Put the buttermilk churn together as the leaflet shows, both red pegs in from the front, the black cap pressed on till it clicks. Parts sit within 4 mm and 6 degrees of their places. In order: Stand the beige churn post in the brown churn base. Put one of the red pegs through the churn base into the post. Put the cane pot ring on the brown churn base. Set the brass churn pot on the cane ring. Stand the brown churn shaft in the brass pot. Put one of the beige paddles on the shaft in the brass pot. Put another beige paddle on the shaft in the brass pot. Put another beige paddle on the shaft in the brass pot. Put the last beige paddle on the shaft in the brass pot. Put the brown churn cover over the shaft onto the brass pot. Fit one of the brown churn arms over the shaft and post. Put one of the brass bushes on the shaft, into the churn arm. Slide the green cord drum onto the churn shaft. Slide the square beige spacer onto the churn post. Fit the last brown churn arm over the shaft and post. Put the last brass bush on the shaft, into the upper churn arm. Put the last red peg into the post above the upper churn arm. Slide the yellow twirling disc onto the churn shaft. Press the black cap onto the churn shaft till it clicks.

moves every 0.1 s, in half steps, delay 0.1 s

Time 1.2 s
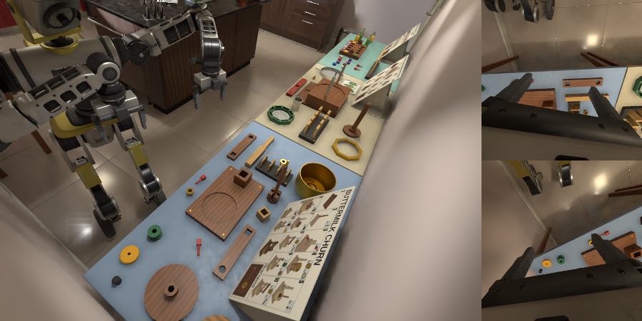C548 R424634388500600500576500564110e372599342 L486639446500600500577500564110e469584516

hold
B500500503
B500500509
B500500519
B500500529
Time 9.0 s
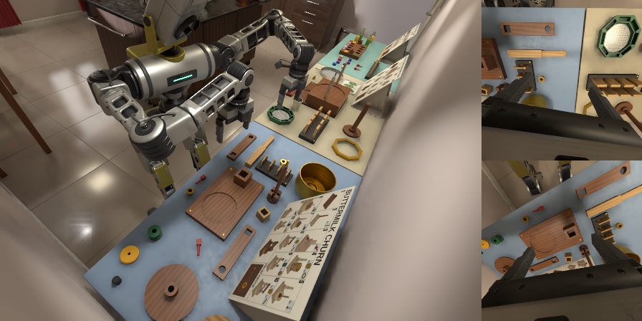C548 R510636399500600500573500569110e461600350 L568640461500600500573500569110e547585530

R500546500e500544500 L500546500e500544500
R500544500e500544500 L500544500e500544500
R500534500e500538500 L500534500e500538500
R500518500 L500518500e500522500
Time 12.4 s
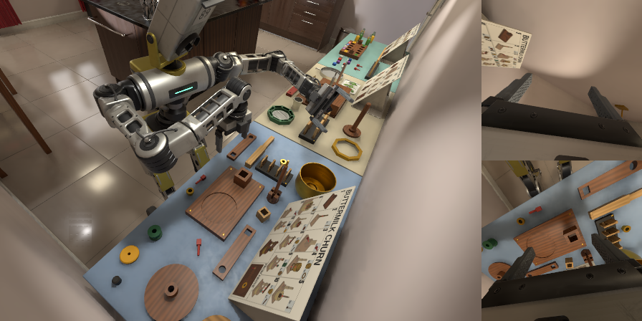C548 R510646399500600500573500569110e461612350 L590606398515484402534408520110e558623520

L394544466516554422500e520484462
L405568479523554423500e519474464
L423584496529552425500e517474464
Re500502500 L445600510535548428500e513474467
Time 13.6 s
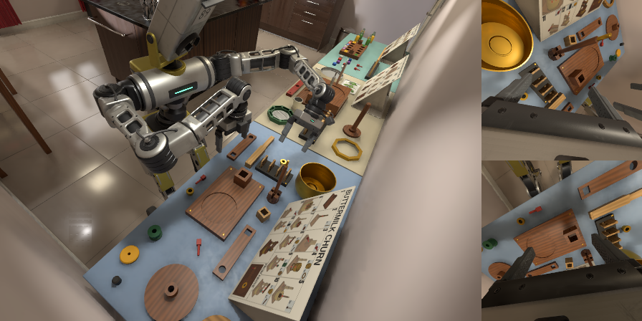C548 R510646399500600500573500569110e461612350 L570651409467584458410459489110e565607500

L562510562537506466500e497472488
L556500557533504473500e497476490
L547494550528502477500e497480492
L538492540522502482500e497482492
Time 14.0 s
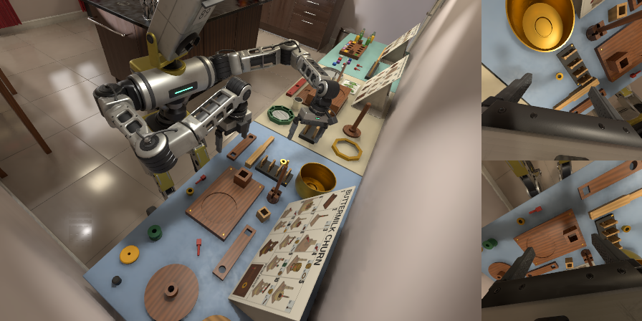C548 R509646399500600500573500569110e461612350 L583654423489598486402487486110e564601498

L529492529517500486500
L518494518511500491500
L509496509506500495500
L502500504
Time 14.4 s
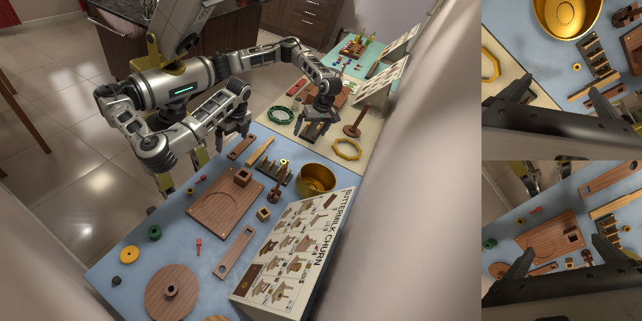C548 R509647399500600500573500569110e461612350 L590653429499600499401499486110e564598497

hold
hold
R494514479496506500494e481484486 L492508501498486502496
R485530453492514499482e459462474 L482516504494472505490
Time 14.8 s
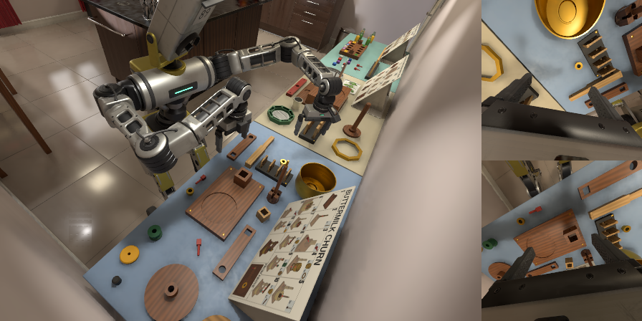C548 R509647399500600500573500569107e461612350 L590653430500600499401500485110e564598497

R475546426488522497500e440460464 L471524509493456507500
R469556409483528496487e436488460 L465528512491444511492
R466562399481530496500e438514462 L461532512489438515500
R463566395481530496488e438524466 L459534512490436517493
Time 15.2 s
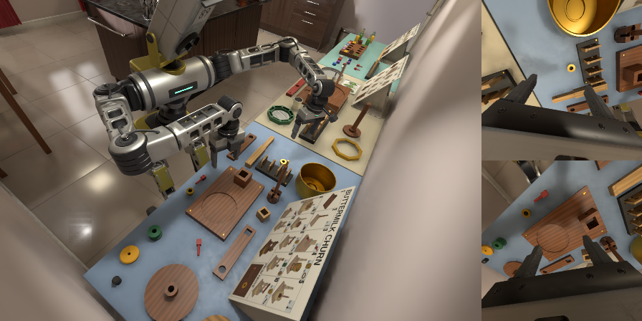C548 R504657382501599489584505554079e450606343 L584658432495600493413492451092e563600503

R463564395481532494500 L459534512492434517500
R463564395481532492487 L461534512494434519493
R465564395481530490500 L461534512494436521500
R464564397481530490489 L461534512494436523492
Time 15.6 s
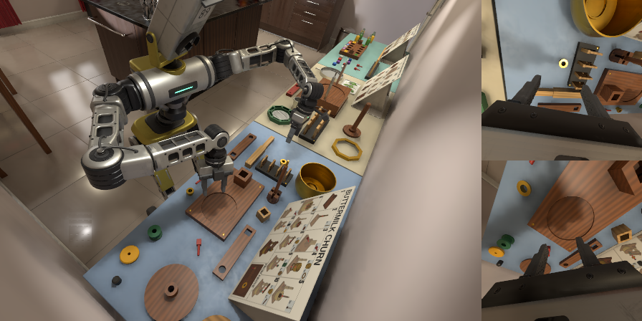C548 R496672359502597475594506532054e435612336 L575666434488598482448478417078e561606512

R466562401481528490500 L459534512496436524500
R469558407481526490495 L459534512499438526493
R475544428485520491500 L461532512499438528500
R483528451491514493500 L461532514499438530492
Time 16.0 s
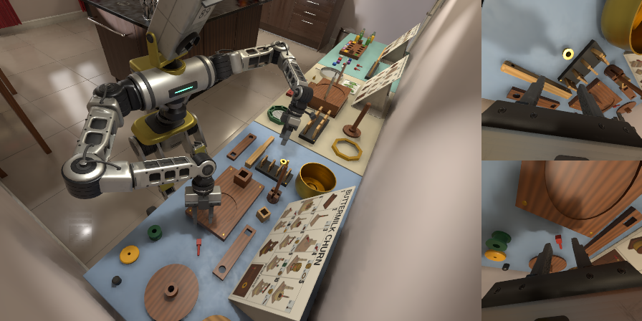C548 R489685338503593462599502512038e423618333 L566673437481594472496471404063e557612520

R492514477 L459534514501440530500
R497504492 L459534512503440532493
L461532512503440534500
L461532512504442536494
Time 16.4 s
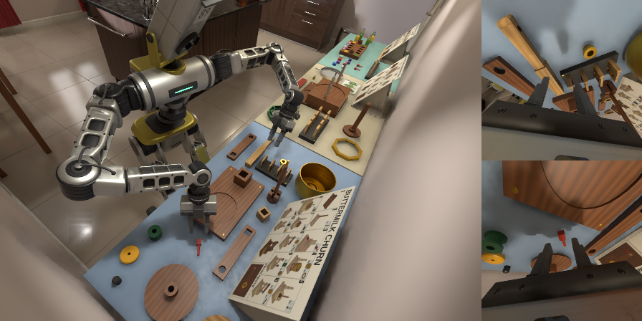C548 R487688334503592460600500507038e420620332 L557680440474589462545477414048e553617528

L461530512506446536500
L465528512505452532497
L475522509505464526500
L482514506502476518500
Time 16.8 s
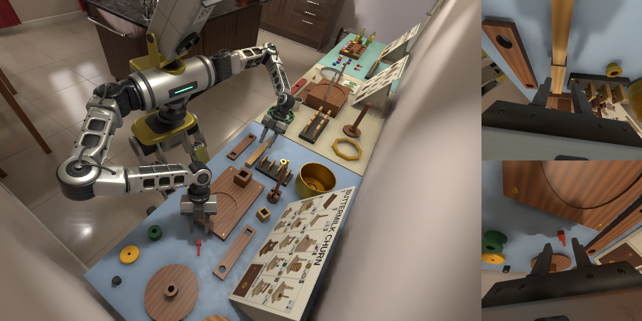C548 R488687334503591460600500508038e420620332 L550687442469583454578495438039e548620533

L492506503501488510500
L498502502
hold
hold
hold
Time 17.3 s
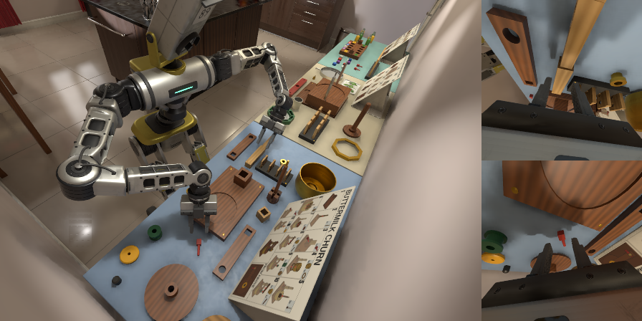C548 R488687334503591460600500508038e420620332 L548688443467582452583501444039e546621535

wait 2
L493514491
L488530483500500498500
L488534479
L488530481
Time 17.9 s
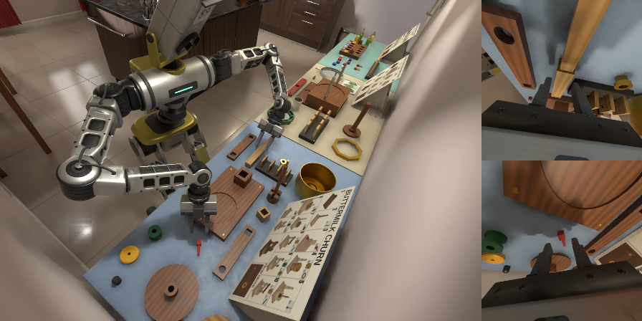C548 R488687334503592460600500508038e420620332 L547692440468582452583500444039e549620533

L488528483
L491524487e516502478
L493514493e509504487
L498504498500500500461e502502496
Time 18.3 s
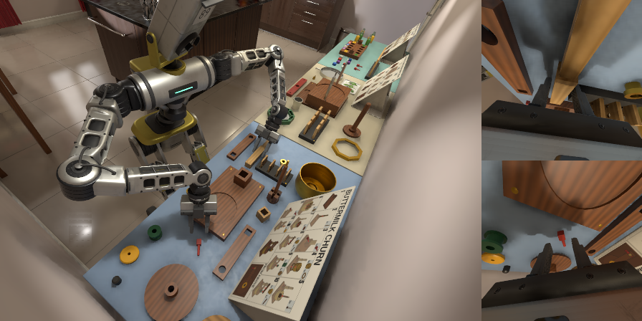C548 R488688334503592460600500508038e420620332 L544698437468582452583500444039e553619527

L500500500e500500498
Le500500498
hold
L500496500
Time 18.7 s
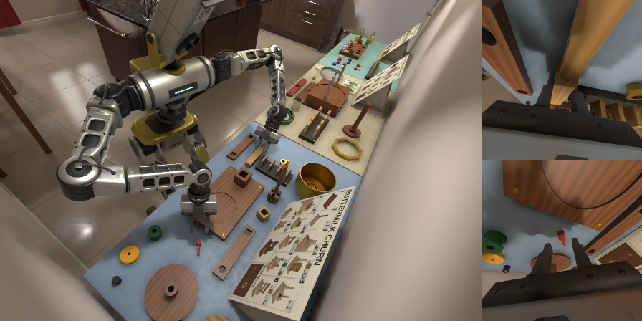C548 R488687334503591460600500508038e420620332 L544698437468582452583500444030e553620527

L500476500
L500450498500502498500
L497436492495510494500
L495436486489522489500
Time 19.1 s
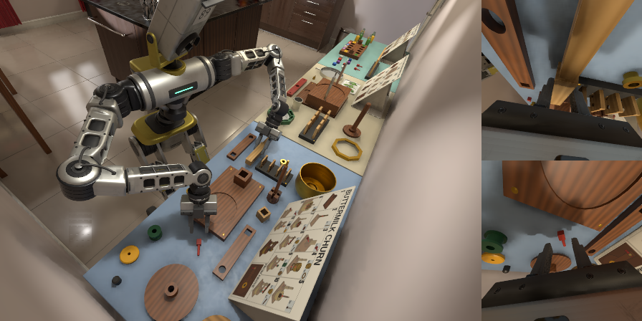C548 R488687334503592460600500508038e420620332 L544691437468582452582499443030e552620529

L490450477480538482500
L485464469473550475500
L485472465469554471500
L485472465469556469500
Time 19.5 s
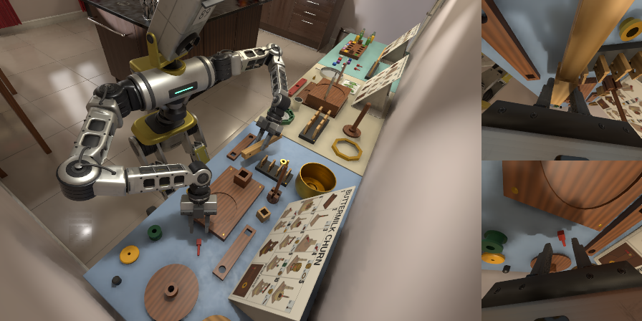C548 R488687334503592460600500508038e420620332 L542681431466579450559477423030e552619529

L483474466469556467500
L483472466467554467500
L485472465467552467500
L485472465466552465500
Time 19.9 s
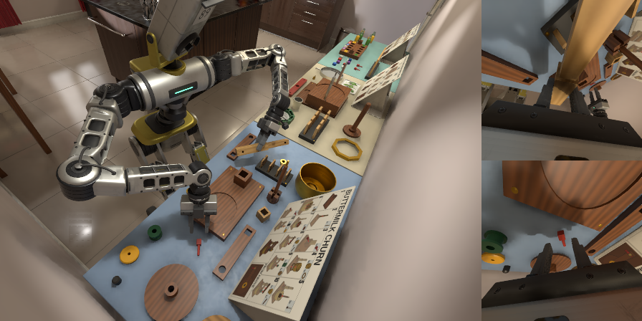C548 R488687334503591460600500508038e420620332 L538675424464576446516447416030e555617524

L485472465466552465500
L485472465466552465500
L485472465464550463500
L483472466464550463500
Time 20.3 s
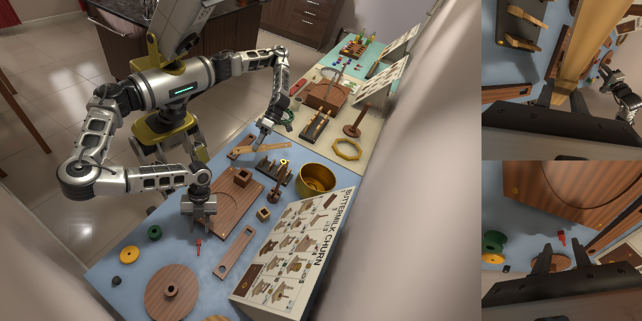C548 R488687334503591460600500508038e420620332 L535669416461572442469431435030e558616519

L483472466464550463500
L485472465464548463500
L485472467464548461500
L485472467464546459500
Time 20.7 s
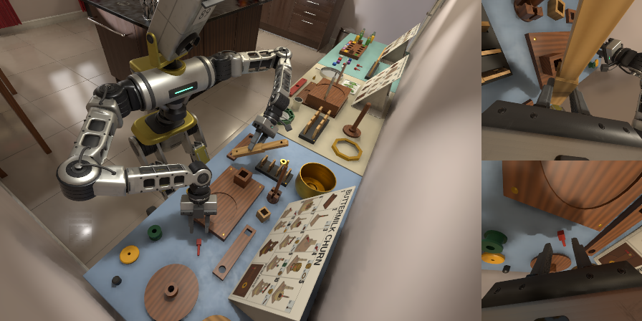C548 R488687334503591460600500508038e420620332 L531663409459567438432432473030e561616514

L485472465462546460500
L485472465462546460500
L485472465464544459500
L485472465464544459500e511496471
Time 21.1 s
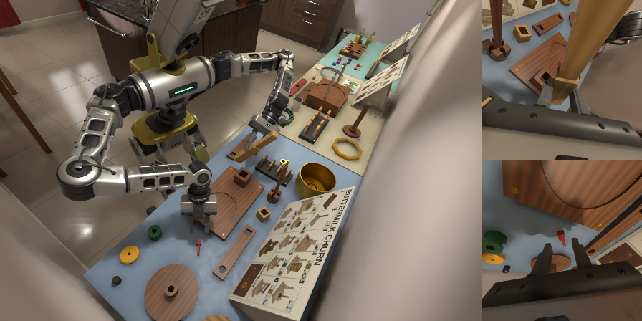C548 R488687334503591460600500508038e420620332 L528657401457563435412456516030e563615508

L485472467462542460500e507494471
L485476469464538463500
L490490477473530471500
L492506485480520480500
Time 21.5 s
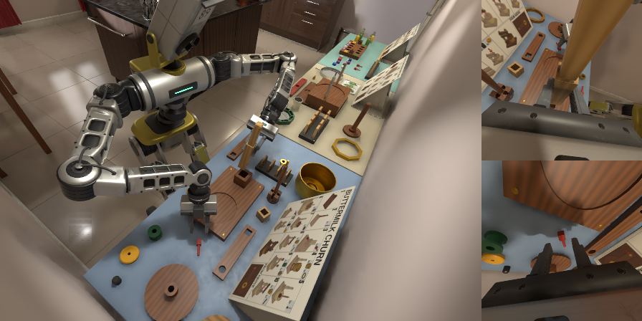C548 R488688334503592460600500508038e420620332 L525652394455558433414491550030e565615502

L495524492489510489500
L500530498
L500522500
hold
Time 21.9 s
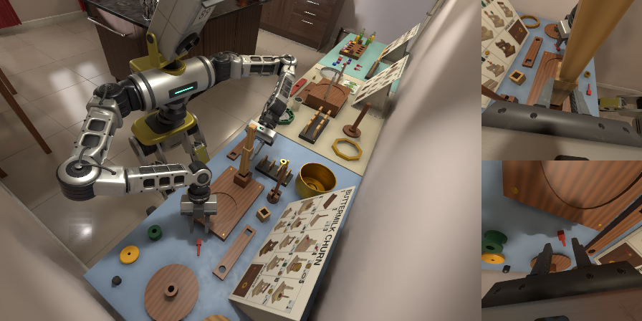C548 R488687334503592460600500508038e420620332 L524657393454557432417500556030e566617500

hold
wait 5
L502500500
L504502500
L502504500
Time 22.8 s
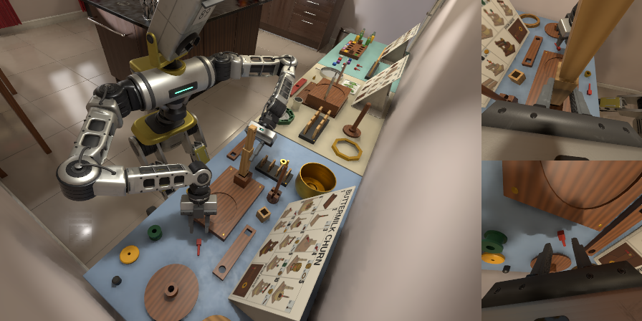C548 R488687334503592460600500508038e420620332 L524657393454557432417500556030e566617500

L500506500
L500508500
L500510500
L500510500
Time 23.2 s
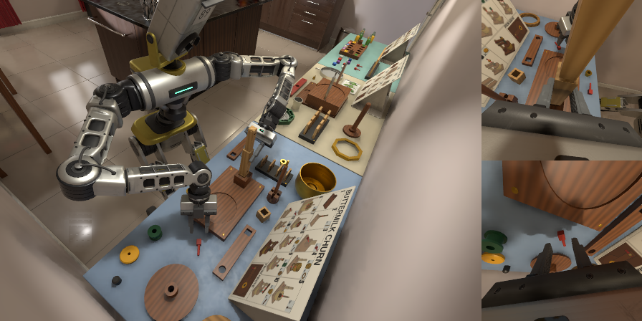C548 R488687334503592460600500508038e420620332 L524659393454557432417500556030e566618500

L500510500
L500512500
L500512500
L500510500
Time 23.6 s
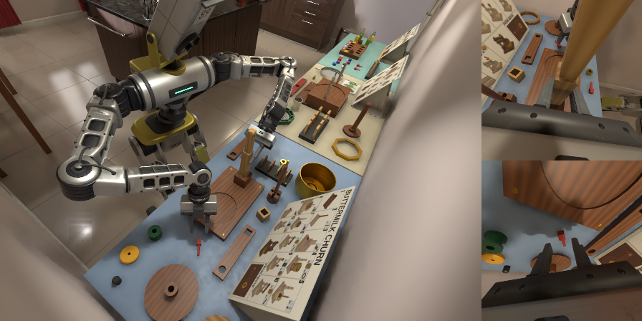C548 R488687334503592460600500508038e420620332 L524661393454557432417500556030e566619500

L500510500
L500510500
L500510500
L500510500
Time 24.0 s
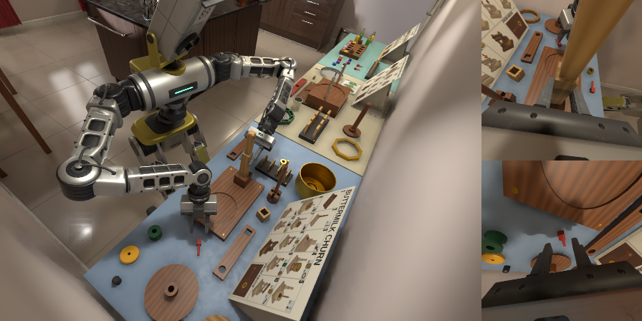C548 R488687334503592460600500508038e420620332 L524663393454557432417500556030e566620499

L500510500
L500510500
L500510500
L500510500
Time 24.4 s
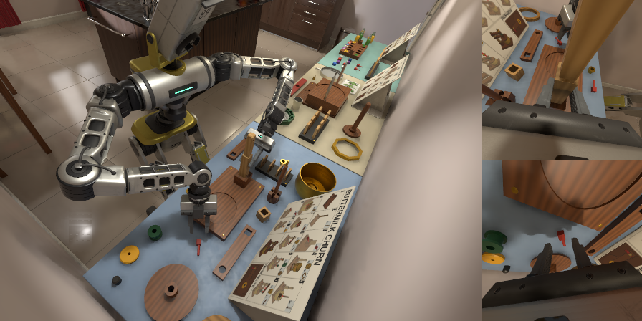C548 R488687334503592460600500508038e420620332 L524666393454557432417500556030e566621499

L500510500
L500510500
L500510500
L500510500
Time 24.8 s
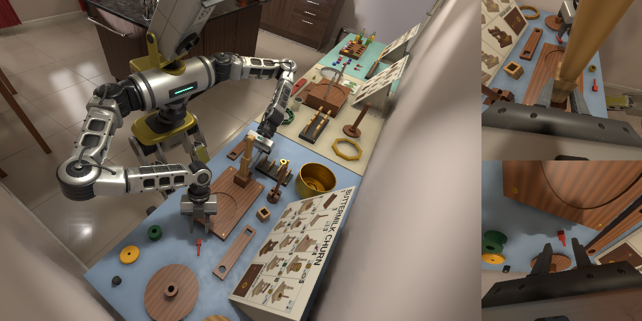C548 R488687334503592460600500508038e420620332 L524668393454557432417500556030e566622499

L500510500
L500512500
L500512500
L500510500
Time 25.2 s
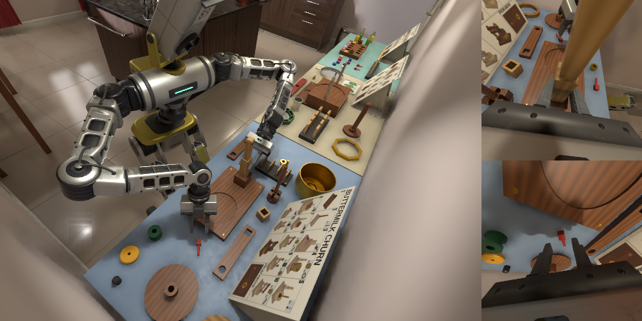C548 R488687334503592460600500508038e420620332 L524671393454557432417500556030e566623498

L500506500
L500504500
hold
hold
R501518492500502500500 L500500500
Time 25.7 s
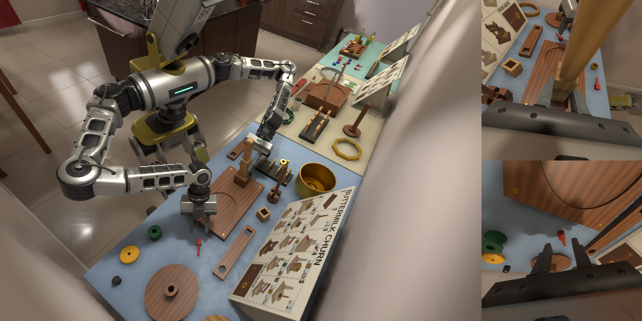C548 R488687334503591460600500508038e420620332 L524671393454557432417500556030e566623498

R501534486
R500540484 L500498500
R500534484
R501532486498500502500
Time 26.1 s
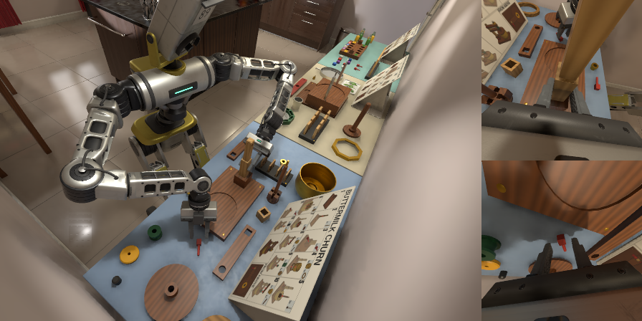C548 R488694331503592460600500507038e420623332 L524671393454557432417500556030e566623498

R501526488
R499516494500500500500
R500506498500500498462 L500500500500500500514
L500500500500500500513
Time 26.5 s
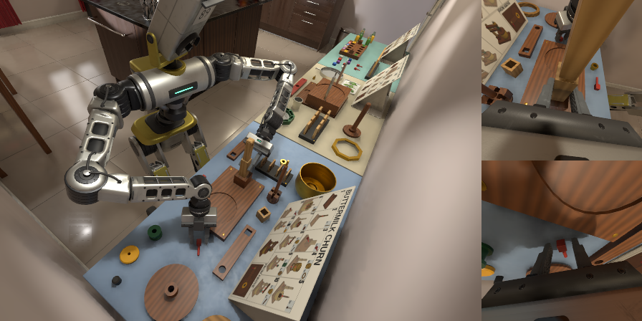C548 R488699329502591459600501506034e421625333 L524671393454557432417500556031e566623498

R500500500500500500500
hold
R500494500 L500498504
R500474500 L510488517
R500454502 L521474530
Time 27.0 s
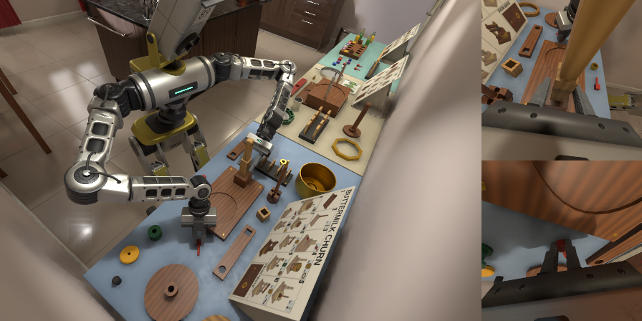C548 R488699329502591459600500506015e421625333 L524671393454557432417500556043e566623499

R501446514502496500500e498468498 L532466539502500498500
R505450528502490502500 L542468540508500497503
R509470545502484502500 L557478528518498494500
R514488565502480502500 L572492515529494489495
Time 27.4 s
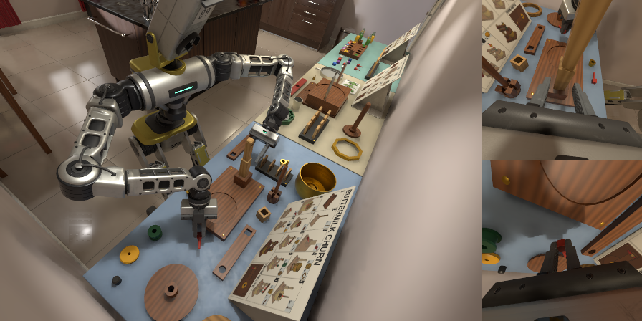C548 R488688332504592460600500510015e420619332 L531665401455559433417500556043e563621508

R521500588504472502500 L588506499540492482500
R525502610504464502500 L603516490550490477497
R524504620504460500500 L617520484558486472500e519452406
R524504622504460500500 L625520486561484468497
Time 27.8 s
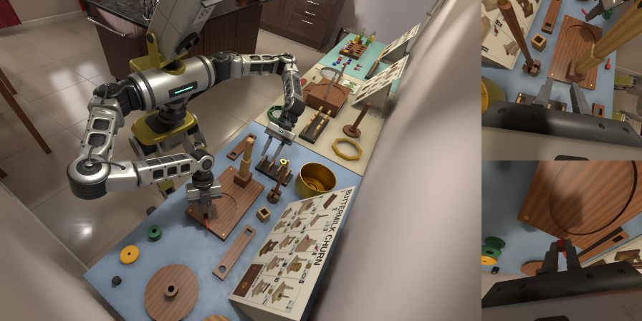C548 R492687350511592463595501530015e427619333 L549665402466580451414494550035e566616501

R524504624502460500500 L625516486559482466500
R527504626500458498500 L615514489553482467500
R527504626500458498500 L590510491541486472500
R524504622500460498500 L560506494528492481500
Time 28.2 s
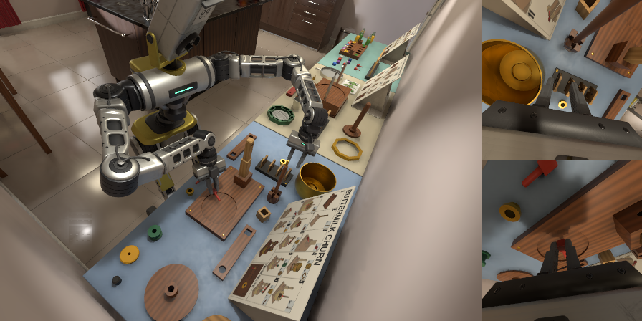C548 R498687377522593469582500558015e442622338 L575669399490599487407496537032e567607477

R523502612498464496500 L532504497515496488500
R522502598498468496500 L512502499505498493503
R523502568498476498500 L502500500500500498500
R524502538498484498500 L498500498500500500495
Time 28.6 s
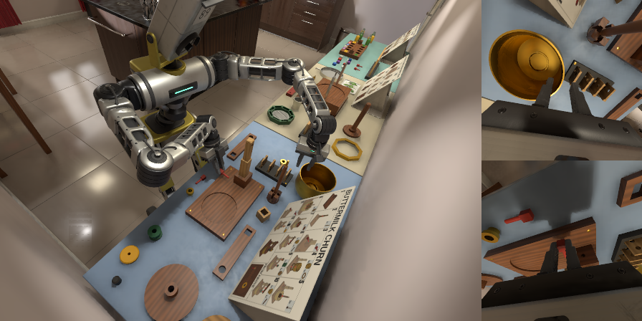C548 R502688402531592475563500578015e460624349 L584670399500600500405500532035e565606467

R527500509500490498500 L498502498500500500500
R527500491
R517500488 L500500500
R506500495
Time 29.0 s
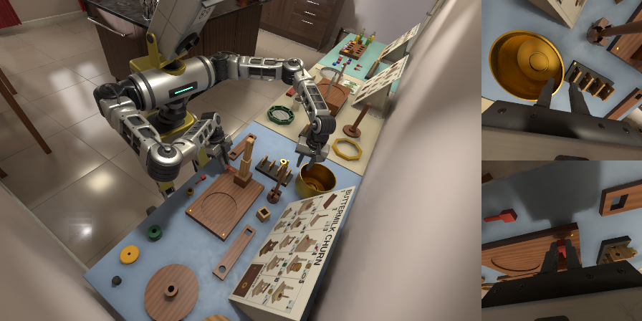C548 R508688405534591477556500583015e463624352 L583670398500600500405500533030e565606467

hold
hold
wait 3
R502500498500500502500
hold
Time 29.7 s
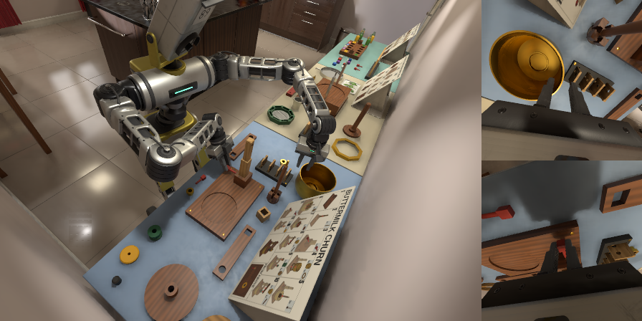C548 R509688405534591477556500583015e463624352 L583670398500600500405500533030e565606467

R502500498500500502500
R502500498
R504498496
R508498495
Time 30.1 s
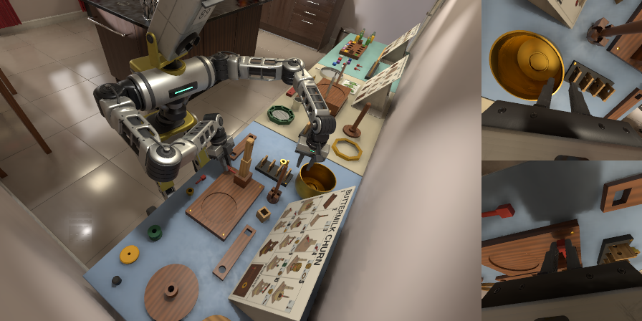C548 R509688404533592477556501583015e463623352 L583670398500600500405500533030e565606467

R510500495
R510500495
R508500495
R507500493
